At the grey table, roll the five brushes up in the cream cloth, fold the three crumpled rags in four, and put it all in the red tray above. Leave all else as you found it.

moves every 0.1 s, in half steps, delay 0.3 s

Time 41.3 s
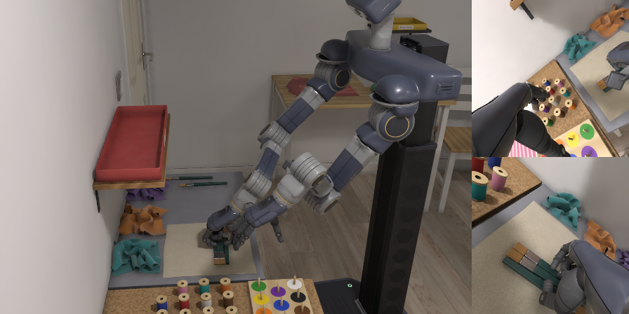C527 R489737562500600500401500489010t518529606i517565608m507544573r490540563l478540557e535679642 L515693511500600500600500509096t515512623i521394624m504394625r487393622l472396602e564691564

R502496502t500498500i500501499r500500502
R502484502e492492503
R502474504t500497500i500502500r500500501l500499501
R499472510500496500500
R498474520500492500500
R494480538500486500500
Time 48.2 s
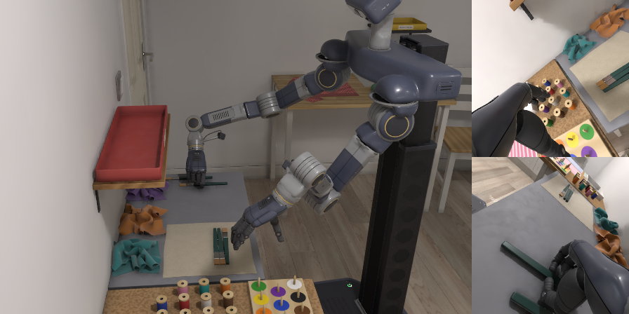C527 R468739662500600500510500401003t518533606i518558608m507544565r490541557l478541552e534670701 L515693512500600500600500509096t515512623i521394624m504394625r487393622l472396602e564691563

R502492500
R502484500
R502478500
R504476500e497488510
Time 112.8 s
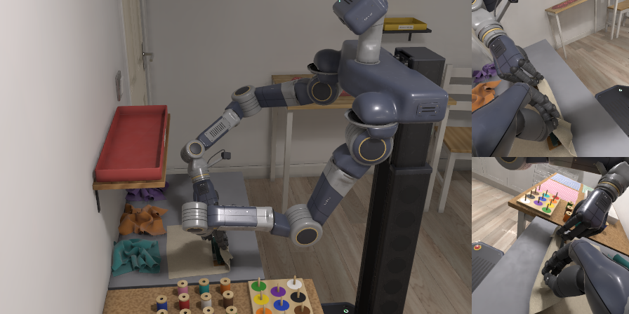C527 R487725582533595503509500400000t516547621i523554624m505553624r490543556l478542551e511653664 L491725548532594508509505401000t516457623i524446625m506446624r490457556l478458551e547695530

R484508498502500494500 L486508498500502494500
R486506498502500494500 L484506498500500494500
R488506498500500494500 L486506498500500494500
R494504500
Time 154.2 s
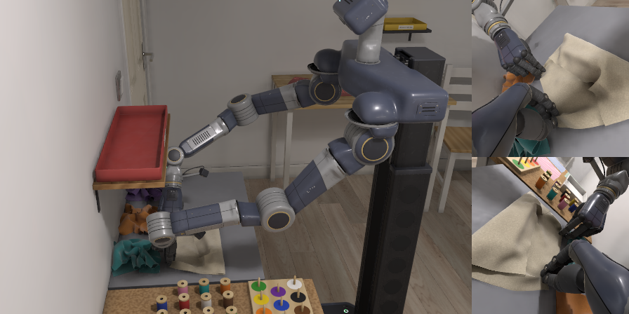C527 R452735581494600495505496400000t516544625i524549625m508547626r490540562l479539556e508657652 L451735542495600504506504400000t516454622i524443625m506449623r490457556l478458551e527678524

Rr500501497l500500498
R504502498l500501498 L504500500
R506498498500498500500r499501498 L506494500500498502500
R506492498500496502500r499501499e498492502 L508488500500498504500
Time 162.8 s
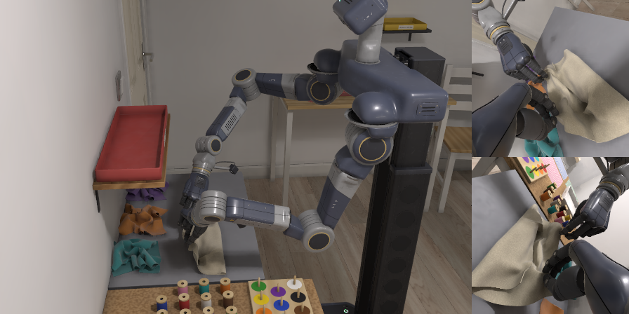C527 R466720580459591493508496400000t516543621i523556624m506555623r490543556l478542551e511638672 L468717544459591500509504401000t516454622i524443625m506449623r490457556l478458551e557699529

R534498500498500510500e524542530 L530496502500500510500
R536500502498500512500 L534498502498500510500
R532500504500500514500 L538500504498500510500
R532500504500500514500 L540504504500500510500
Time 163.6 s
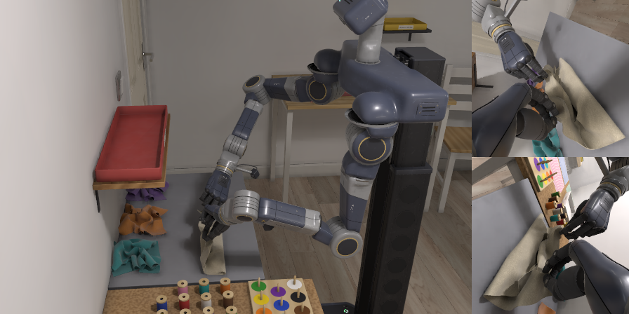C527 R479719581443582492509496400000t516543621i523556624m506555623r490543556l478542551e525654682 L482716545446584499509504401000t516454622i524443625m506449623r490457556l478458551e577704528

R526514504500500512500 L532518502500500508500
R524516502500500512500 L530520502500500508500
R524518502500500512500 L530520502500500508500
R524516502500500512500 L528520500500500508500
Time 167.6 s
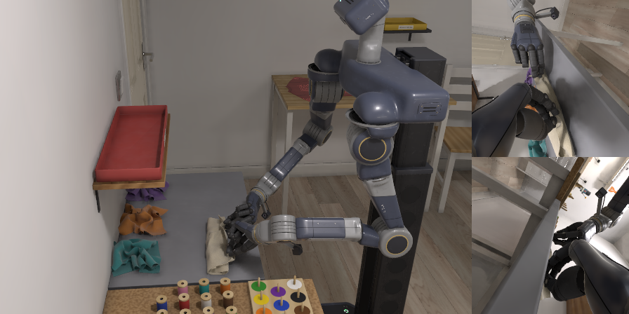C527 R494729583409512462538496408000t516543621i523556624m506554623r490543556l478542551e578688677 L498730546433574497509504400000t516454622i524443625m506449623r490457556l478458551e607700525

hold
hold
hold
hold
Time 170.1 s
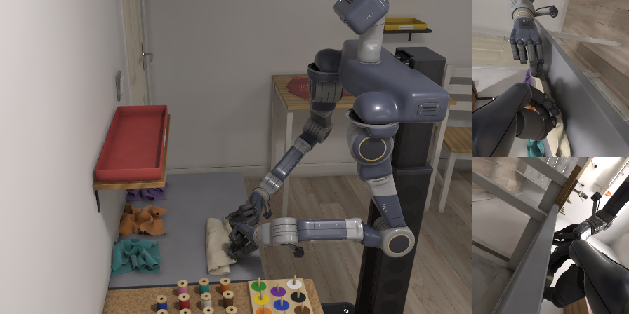C527 R497729585409516461539496408028t515526624i524568625m506569625r490540566l478539560e578685680 L499732545433575497509504400000t516454622i524443625m506449623r490457556l478458551e608700525

R512494504502500492500t500497500i500502500m500502500 L506502498
R514494506504500494500i500502500m500502500 L506504498
R512496506502500496500
R506498502502500498500
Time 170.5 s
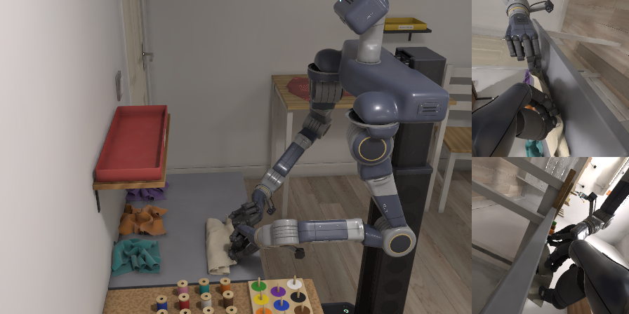C527 R500729586411521461539495408033t515523624i524571625m506571625r490540566l478539560e578682684 L500733545433574497509504400000t516454622i524443625m506449623r490457556l478458551e609699525

L502500498
R502498500500500500500
hold
hold
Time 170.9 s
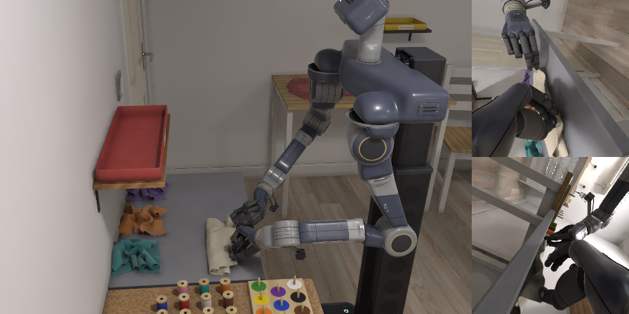C527 R501729587411524461539496408036t515521624i524572625m506572625r490540566l478539560e579681685 L500733545433574497509504400000t516454622i524443625m506449623r490457556l478458551e609699525

R506500500
R508500502 L502498500t501490496i498508497m500503499r500500501l500500501
R508498502e510500498 L504498500t500500499i499503499m500498501r500501504l501502503
Re508502498 Lt500509502i499499500m501493502r500502508l501503505
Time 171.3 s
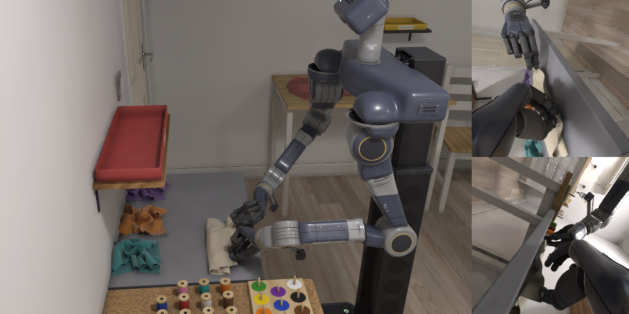C527 R501729587411524461539496408036t515521624i524572625m506572625r490540566l478539560e579681685 L500734545433575497509504400000t516454622i524443625m506449623r490457556l478458551e609699525

Lt500512502i499498500m501493502r500501505l500501504
Lt500512502i500497500l500501503
Lt500506501r500500502
Lt500501500m500499500l500500502
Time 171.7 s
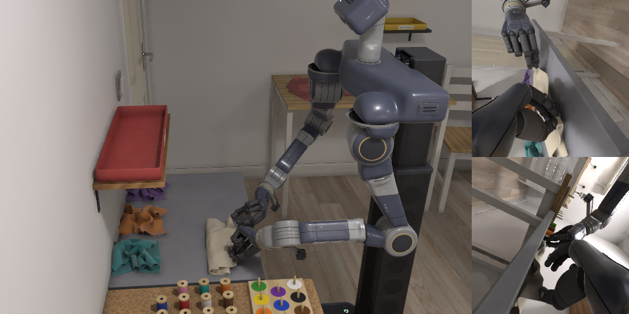C527 R502729588411524461539496408036t515521624i524572625m506572625r490540566l478539560e580681685 L500733545433575497509504400000t515459623i524443625m506444624r490459561l479461555e609699525

Lt500499500r500500502
Lr500500502l501500502
Lt500499500m500501500r500501502
Lt500495499i499502500m500503499r500501500l501500500
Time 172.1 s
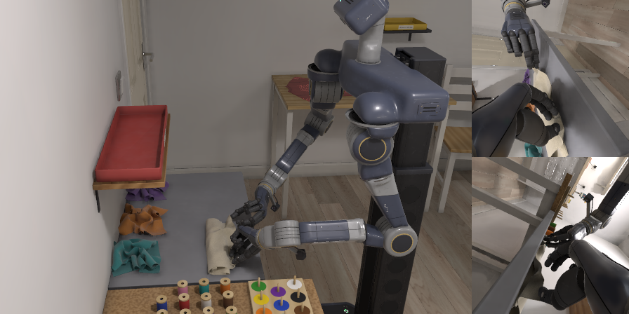C527 R502729588411524461539496408036t515521624i524572625m506572625r490540566l478539560e580681685 L500733545433575497509504400011t515466624i524440625m507441625r490459564l478461558e609699525

Lt501491497i499504499m499505498r500500497l500500497
hold
Lt500497499r500500497
Lt500501501i500499500m500500501r500500497l501499498
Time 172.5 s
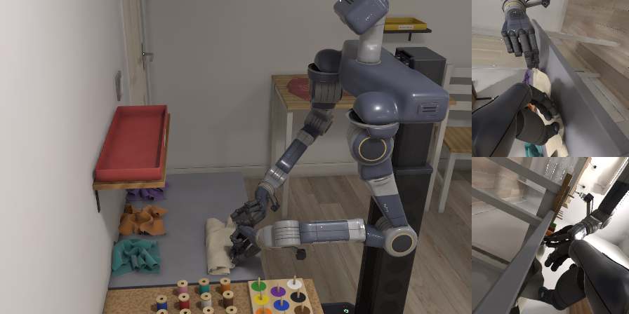C527 R502729588411524461539496408036t515521624i524572625m506572625r490540566l478539560e580681685 L500733545433575497509504400004t516461623i523442625m506444624r490460564l479461558e609699525

R502498500500498498500 Lm500499501l501500498
R502496504504498492500 Lt500503501i500498501m501498501r499500500l501500500
R502494508508500484500 L504498500t499507502i501496501m501494501r500500502l500500502
R504494510508500480500 Lt499510502i501494501m500492501r500500504l500500502
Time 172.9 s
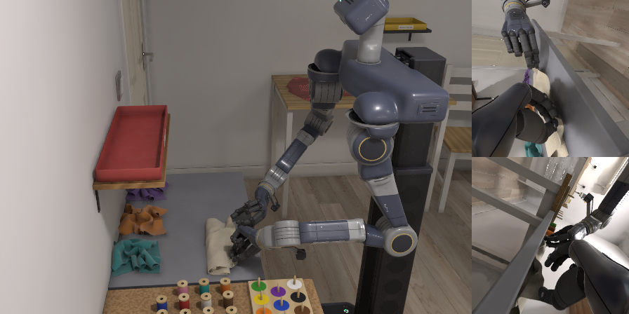C527 R502729588411525461539496408036t515521624i524572625m506572625r490540566l478539560e580680685 L500733545433575497509504400000t516459623i523443624m506445624r490459561l479461555e609699525

R504494508508500480500 L504498498i501496500l500500502
R504494508508500482500 L506498498t500506500i500496500m500495500l500500502
R504492508508500480500i500501500m500501500 L508498498r500500502
R504488510508502478500 L508496500t500504500i500497500m500497500l500500502
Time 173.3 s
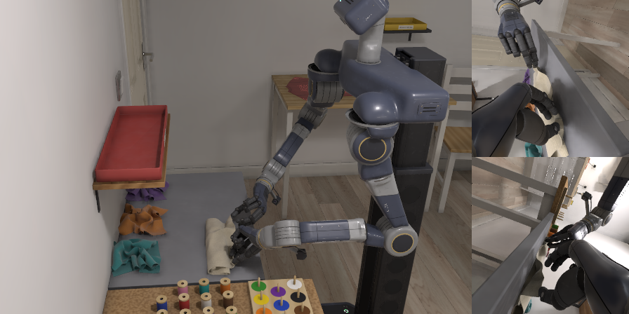C527 R503728590416539462539496408036t515521624i524572625m506572625r490540566l478539560e572674691 L501733545433574497509504400016t515468625i524438625m506438625r490460564l479461557e610699525

R506486510508506478500t500499500i500501500m500501500 L510496500t500504500i500496500m500497500
R506484508508508480500 L514494500
R506484508508508480500t500498500i500501500m500501500 L514492500t500503500i500497500m500497500
R504482508508508478500 L514490498500498500500
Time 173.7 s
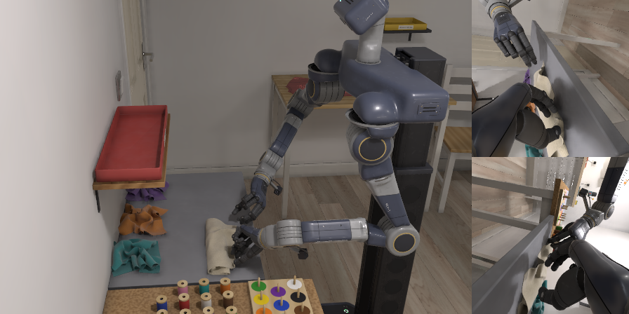C527 R504727592423554467537495407037t515521624i524573625m506573625r490540566l478539560e562665696 L502733545433575497509504400024t515473624i524434625m506434625r490460566l479461559e611698525

R502482508508510478500 L514488496500496498500t500502500i500498500m500498500
R502482508506512478500 L510484492502494494500
R502482510506514478500 L508478488502490492500t500502500i500498500m500498500
R500482510506514480500 L508474484502486490500
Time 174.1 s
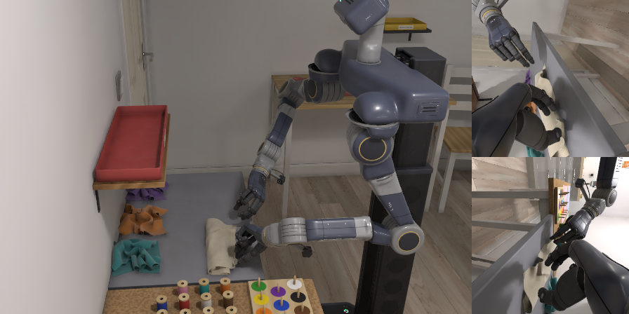C527 R504724594431568475530495405039t514520624i524574625m506574625r490540566l478539560e553656698 L505731544434575496511504401030t515476624i524431625m506431625r490460566l479461560e614697525

R500482508504514480500 L508472482502486488500t500502500m500498500
R500482508504516480500 L506470482502486488500i500499500
R498482510504516480500 L506472482502486486500t500502500i500499500m500499500
R500482510504516478500 L506472480502484486500i500499500m500499500
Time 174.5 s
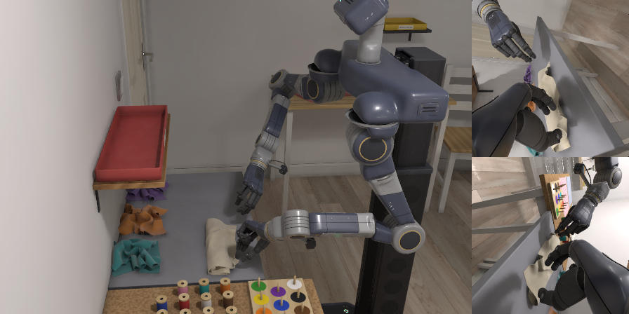C527 R505720597441579485519495402040t514519624i524574625m506574625r490540566l478539560e545647698 L507726541440580492520504402034t515477624i524429625m506429625r490460566l479461560e614697526

R498482510504516480500 L506472480502484488500i500498500m500499500
R498482508504516480500 L506472480500486488500m500499500
R498482508504516480500 L506472482500486486500t501502500i500498500m500498500
R498484510504516480500 L506470482502486486500
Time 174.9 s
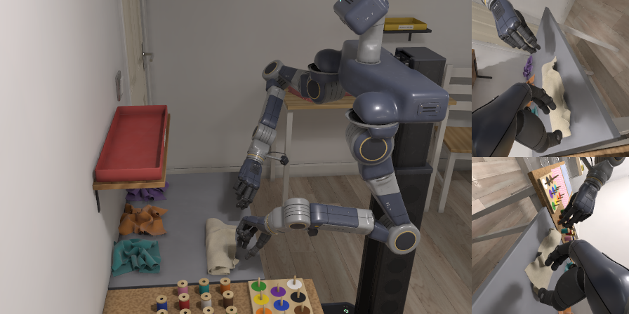C527 R505717599452587493507496400040t514519624i524574625m506574625r490540566l478539560e540640697 L508720538449585487530504405036t514479624i524428625m506427625r490460566l479461560e611698527

R498484510504514480500 L506472482502486488500
R500490506504508488500 L504484488
R500496502502504496500
L504498500500500500500
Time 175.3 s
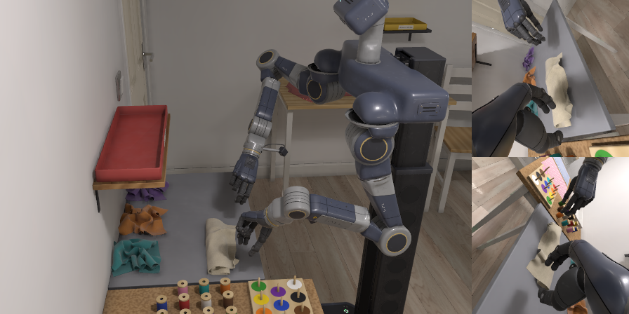C527 R504714602466594501494499400040t514519624i524574625m506574625r490540566l478539560e534630695 L509714533459590483540501408040t515481624i524426625m506426625r490460566l479461560e606701527

L502498500
hold
R502500498 Lt500503501i500496501m500498500r500500501
Lt500513501i499485502m500490501r500502512l500501504
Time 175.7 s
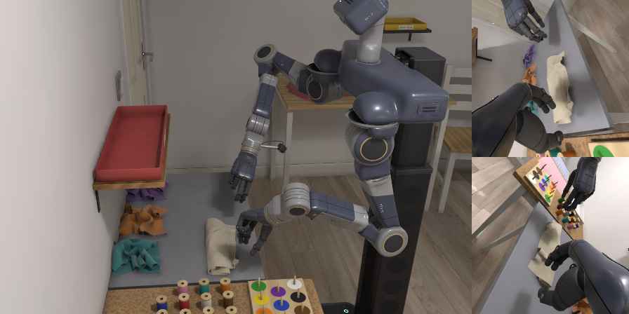C527 R504713602470595503492500400040t514519624i524574625m506574625r490540566l478539560e532624693 L510713532461590482542500409040t515481624i524426625m506425625r490460566l479461560e604701528

Lt500523500i498479501m499479501r498492537l501500525
Lt500526498i497475497m498475500r496459553l497477546
Lt500519498m498479499r495433539l492442539
Li499491498r499449516l492438515
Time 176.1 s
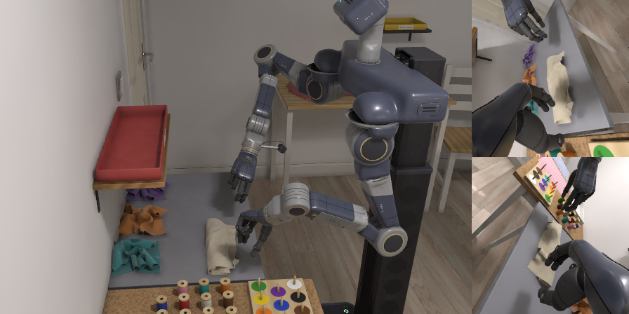C527 R504713602470595503492500400040t514519624i524574625m506574625r490540566l478539560e532625693 L510713532461590482542500409066t515493625i523411627m506415626r490462583l480463568e603701528

Lr501472500l497464497
Lr502490498l500485494
Ll500494497
hold
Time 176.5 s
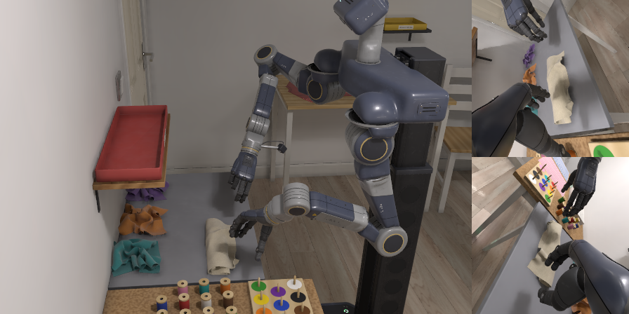C527 R504713602470595503492500400040t514519624i524574625m506574625r490540566l478539560e532625693 L510713532461590482542500409096t515512623i521394624m504394626r486400623l472404607e603701528

Re512522508
Re526544518
Re534554522
Re536558518
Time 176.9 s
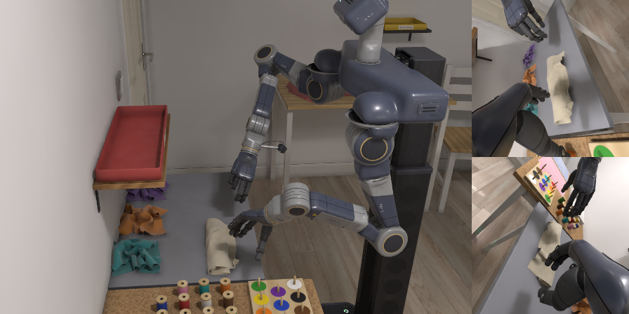C527 R504713602470595503492500400040t514519624i524574625m506574625r490540566l478539560e533626694 L510713532461590482542500409096t515512623i521394624m504394626r488393621l472396602e603701528

Re536562512
Re540566510
R500498502498502500500e536550506 L496500506504492498500t500491502i500505502m500505500r500506500l501503502
R498496510496506498500e528518508 L488500520508482494500
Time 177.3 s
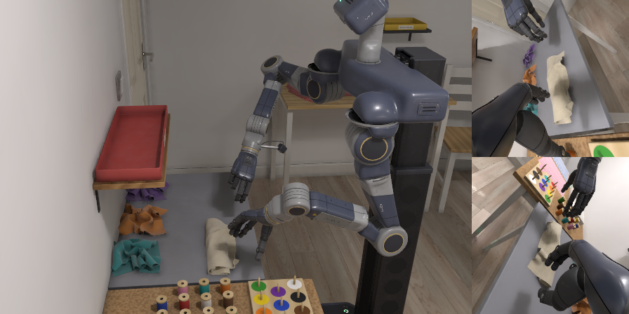C527 R504713602470595503492500400040t514519624i524574625m506574625r490540566l478539560e539636697 L510713532461590482542500409096t515512623i521394624m504394626r488393621l472396602e604701528

R498496514496508496500 L482502528510474490500i500505501r500506500l500503502
R496496514496510496500 L478500530512470488500t500497500i500504500m500504500r500505500l500503501
R496496516496510498500 L478500530514472488500i500504500m500505500l500503502
R498496514496510498500 L478502528514472490500t500501500i500501500m500499500l500502501
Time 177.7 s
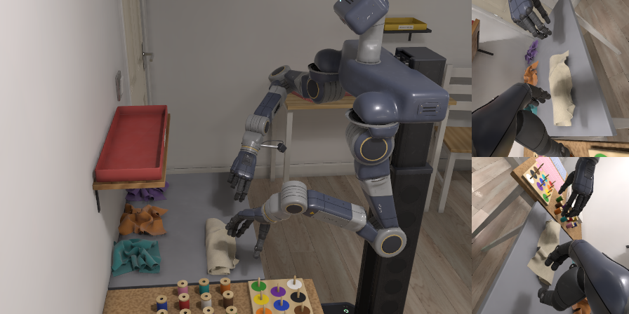C527 R504713604471596502489498401040t514519624i524574625m506574625r490540566l478539560e546645699 L508713535466592482550502414091t515504625i521399626m504398625r488398621l472398604e603701527

R498496514496510496500 L480502528512472490500t500495501i500502501m500501500
R498496514496508496500 L480502530512472490500t499500500i500501500m500502500
R496496516496508496500 L478500528514470490500t500494501i500503500m500503500
R496496514496510496500 L478502528514470490500t500487501i500506501m500504500
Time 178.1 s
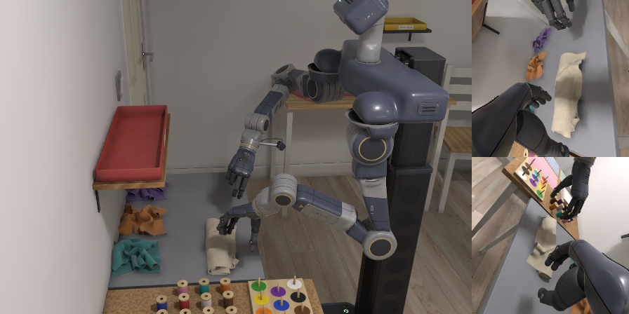C527 R503712607474596500480495402040t514519624i524574625m506574625r490540566l478539560e551644701 L502714543480597486570504429086t515502625i521403626m504400626r488403621l472402606e595703526

R496496514496510498500 L480502528512472490500t501480500i500509501m500505500
R498496514494510496500 L480500528512472488500t500486500i500507501
R498496514494510496500 L480502528512472490500t500514499i500494499m500498500
R498496514496510496500 L480504526512472492500t499519499
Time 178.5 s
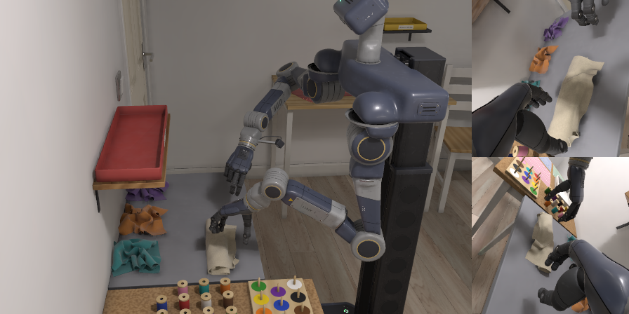C527 R502712611476597499474493404040t514519624i524574625m506574625r490540566l478539560e554643702 L498715549489599491583504445071t515493626i521408627m504405625r488403621l472402606e590704526

R498496514496508496500 L482508524510472494500i500493498
R496496516496508498500 L482512522506470496500i500498499
R496496516496510498500 L484514522502472500500
R498496514496510496500 L484516520502472502500
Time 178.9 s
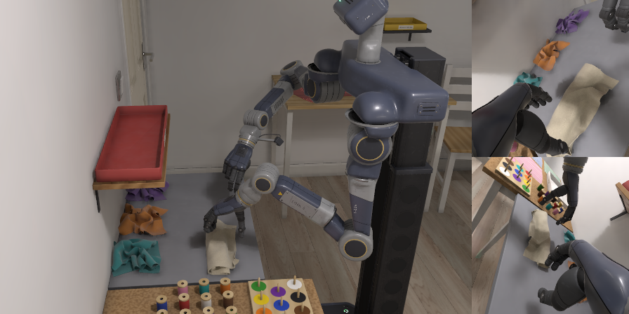C527 R501711614479598497467490406040t514519624i524574625m506574625r490540566l478539560e558642703 L494716555498600498593502464080t515500625i521405626m504404626r488403621l472402606e583704526

R498496514496510496500 L486518518502472502500
R498496514496510496500 L484518518500472502500
R496496514496508496500 L484518516500474502500
R496496514496508496500 L488520514500476502500
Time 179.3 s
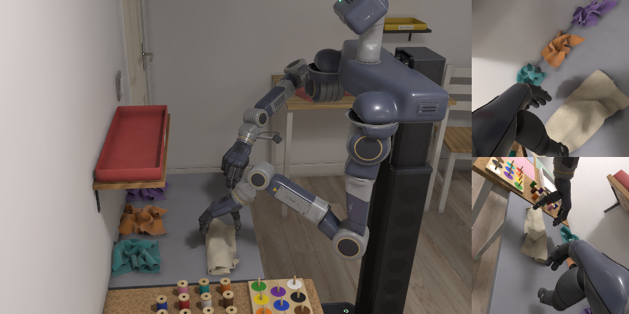C527 R500710617481598495460488409040t514519624i524574625m506574625r490540566l478539560e561640704 L490720560499600500599501485084t515502625i521404625m504404625r488403621l472402606e580704527

R498496514496510498500 L490520512500480500500
R498496514496510498500 L494520508500488500500
R498496514494510496500 L500520502500494502500
R496496514496510496500 L502522500
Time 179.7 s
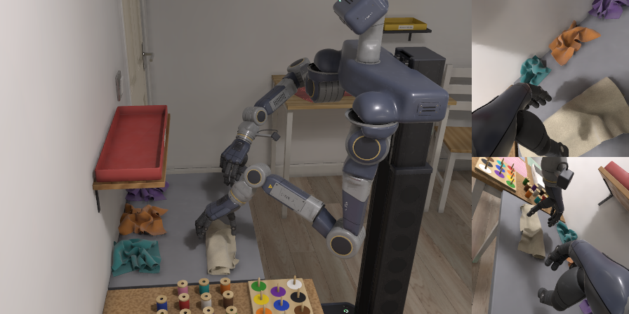C527 R499710621484598493453486413040t514519624i524574625m506574625r490540566l478539560e565640705 L486725564498600500600502506084t515502625i521404625m504404625r488403621l472402606e576704528

R498496514496508496500 L502522498
R498496514496508496500 L502520498
R498496514496510496500e512496502 L502516498
R498496514496510496500e512496502 L502514498
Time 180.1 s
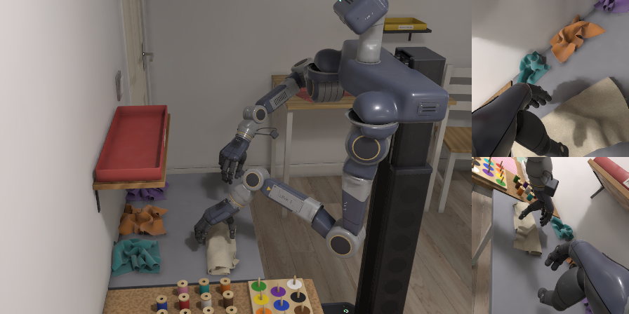C527 R498709624486599491447485417040t514519624i524574625m506574625r490540566l478539560e568640705 L486729565497600500600503509084t515502625i521404625m504404625r488403621l472402606e577704528

R496496514496510498500e514498502 L502512498
R496496514496510498500e512500500 L500510498
R498496510496506496500 L502508498
R500498504498502498500
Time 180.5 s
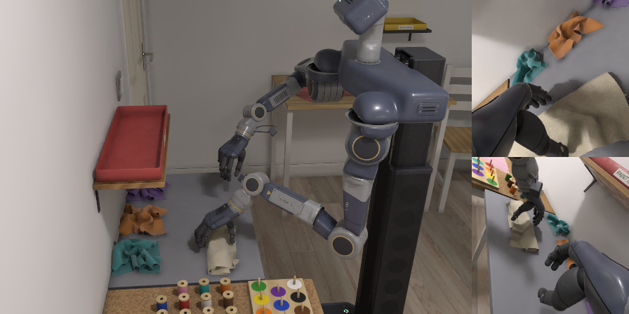C527 R497709628488599488441483421040t514519624i524574625m506574625r490540566l478539560e571639705 L486733565497600500600503509084t515502625i521404625m504404625r488403621l472402606e578704527

hold
hold
hold
hold
